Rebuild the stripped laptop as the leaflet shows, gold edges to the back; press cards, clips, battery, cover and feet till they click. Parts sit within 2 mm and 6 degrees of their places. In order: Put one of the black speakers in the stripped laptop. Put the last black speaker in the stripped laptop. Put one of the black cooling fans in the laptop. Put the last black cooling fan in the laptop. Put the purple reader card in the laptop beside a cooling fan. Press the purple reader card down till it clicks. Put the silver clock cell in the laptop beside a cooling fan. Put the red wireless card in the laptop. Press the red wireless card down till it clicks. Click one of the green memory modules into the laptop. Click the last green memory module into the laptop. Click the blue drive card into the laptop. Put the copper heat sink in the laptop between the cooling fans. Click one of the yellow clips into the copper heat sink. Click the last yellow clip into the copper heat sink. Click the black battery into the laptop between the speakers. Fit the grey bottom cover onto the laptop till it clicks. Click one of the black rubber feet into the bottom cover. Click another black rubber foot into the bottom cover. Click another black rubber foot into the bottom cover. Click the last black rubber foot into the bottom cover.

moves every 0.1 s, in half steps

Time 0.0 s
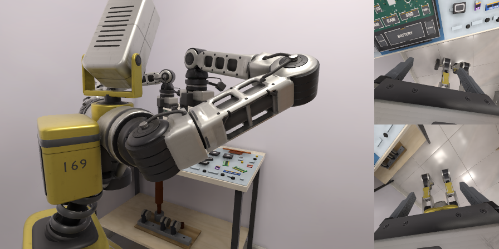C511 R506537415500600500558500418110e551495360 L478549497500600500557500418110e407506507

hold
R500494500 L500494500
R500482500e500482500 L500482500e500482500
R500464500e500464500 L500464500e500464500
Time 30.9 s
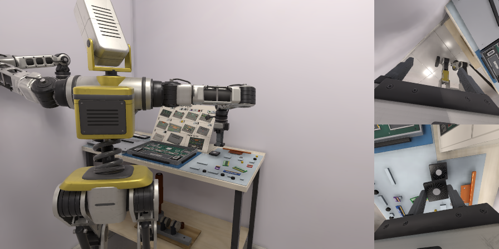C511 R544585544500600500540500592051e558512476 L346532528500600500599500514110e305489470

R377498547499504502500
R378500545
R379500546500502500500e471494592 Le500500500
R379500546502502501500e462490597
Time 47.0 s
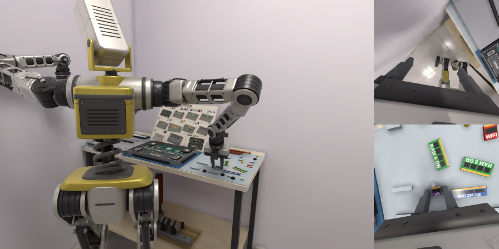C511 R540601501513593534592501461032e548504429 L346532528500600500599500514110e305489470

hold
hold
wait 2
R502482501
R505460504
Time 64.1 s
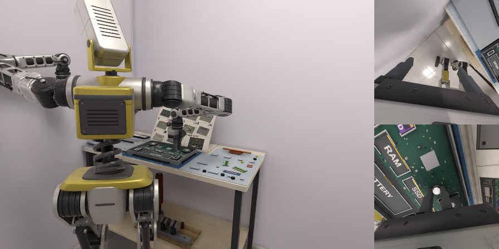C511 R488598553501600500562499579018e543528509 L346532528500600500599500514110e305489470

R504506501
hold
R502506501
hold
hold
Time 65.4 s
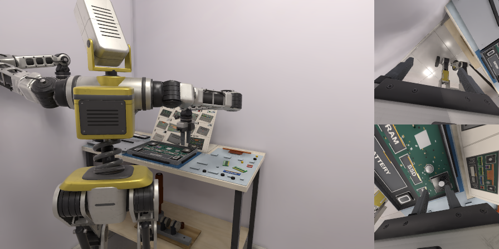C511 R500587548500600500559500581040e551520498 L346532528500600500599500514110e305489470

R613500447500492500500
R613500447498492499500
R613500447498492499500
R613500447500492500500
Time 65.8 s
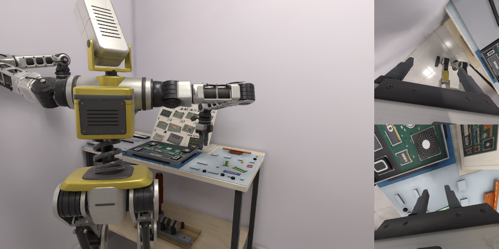C511 R527586535500600500554500584040e558510476 L346532528500600500599500514110e305489470

R613500445500492500500e502462411
R613500447500492500500
R612500449500492500500
R615500446499492497500
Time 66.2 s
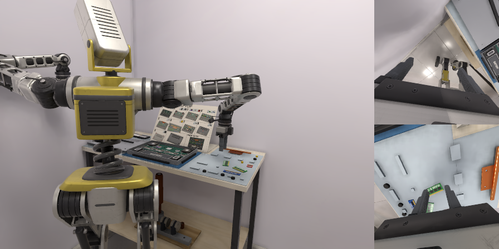C511 R552586524499600500549500587040e558502460 L346532528500600500599500514110e305489470

R615500446501490498500
R611502446500490500500e493494463
R602508452500492500500
R589516459500494500500
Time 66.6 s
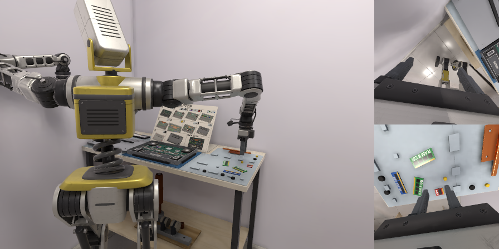C511 R575588513499600501543500590040e556500452 L346532528500600500599500514110e305489470

R560522472
R533524487499496497500
R513518494
hold
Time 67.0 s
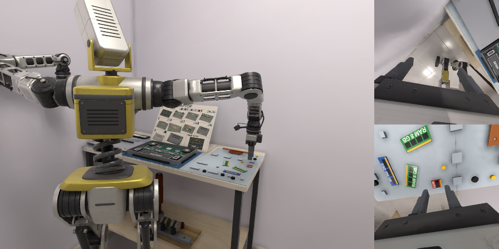C511 R582592510500600500541500591040e557501453 L346532528500600500599500514110e305489470

hold
R500500500
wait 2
R499516502500502500500
R499532502
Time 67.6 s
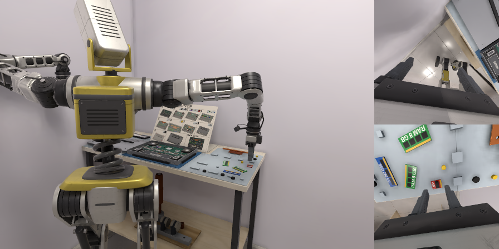C511 R582594510500600500542500591040e557501453 L346532528500600500599500514110e305489470

R499540502
R499538502
R500530500
R500520500
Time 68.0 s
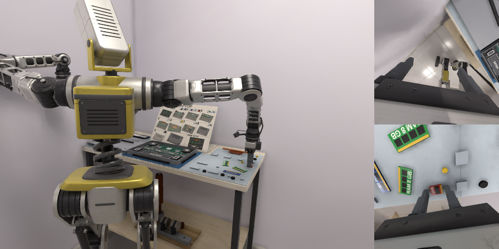C511 R582601510500600500542500591040e558503457 L346532528500600500599500514110e305489470

R500510500
R500504500
R500502500
hold
hold
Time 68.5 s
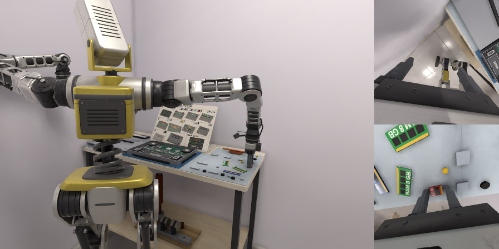C511 R582602510500600500542500591040e558504458 L346532528500600500599500514110e305489470

hold
R500500500500500500481
hold
hold
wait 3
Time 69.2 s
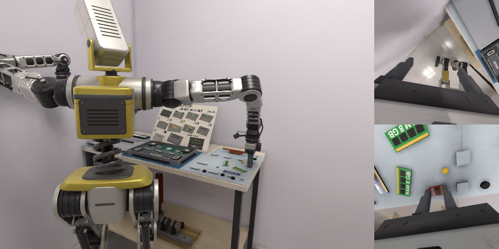C511 R582603510500600500542500591029e558504458 L346532528500600500599500514110e305489470

R500480500500500500490
R497456501
R483430504500502500500
R463420512
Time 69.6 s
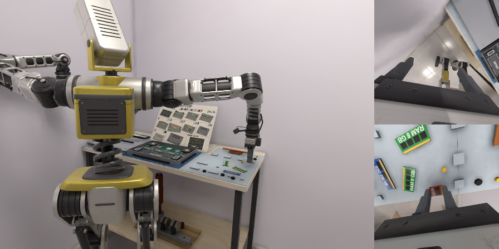C511 R580594511500600500543500591029e557501454 L346532528500600500599500514110e305489470

R427438521e491482473
R393466532499502502500e497496490
R376486538
R372496538
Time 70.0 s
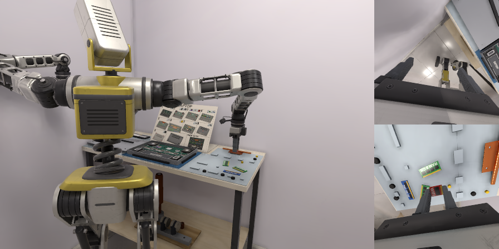C511 R560584517500600500544500590029e556499452 L346532528500600500599500514110e305489470

R370500538499502502500
R372502538
R373502539500504500500
R372500536
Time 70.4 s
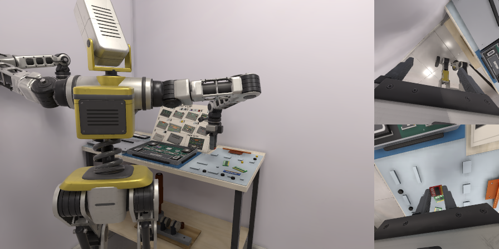C511 R532585525500600500545500589029e558503463 L346532528500600500599500514110e305489470

R372500536
R374504537501502503500
R384516534
R400526530500502500500
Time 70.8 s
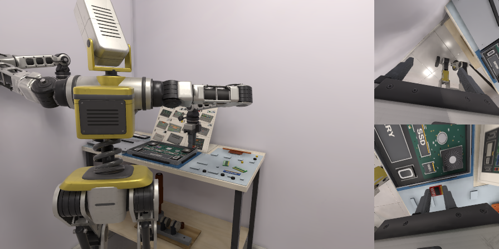C511 R505586532500600500546500589029e557514484 L346532528500600500599500514110e305489470

R436536520500502500500
R470538510
R491526501
hold
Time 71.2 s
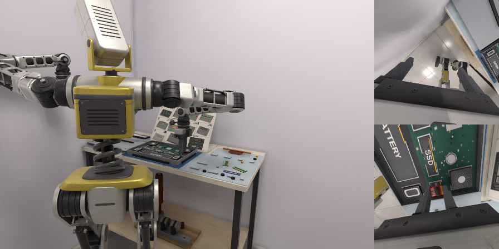C511 R496593535500600500547500588029e553521494 L346532528500600500599500514110e305489470

hold
hold
hold
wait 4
R501508503501500496500
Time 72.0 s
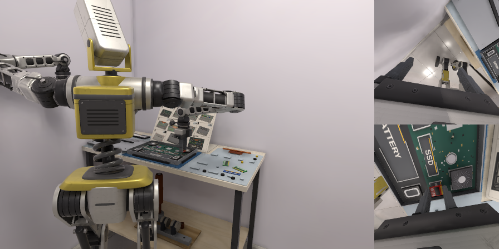C511 R496593535500600500547500588029e553520494 L346532528500600500599500514110e305489470

R501516503501500492500
R502520501501500492500
R502518501
R500514500e498500506
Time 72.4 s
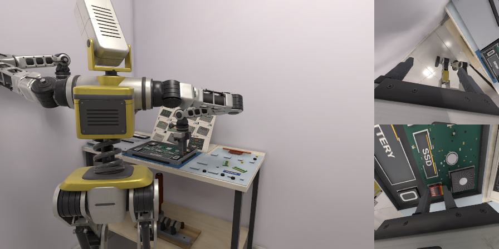C511 R497597535504600501547497588029e552523496 L346532528500600500599500514110e305489470

R500510500e498496506
R500506500
R500504500
R496502499
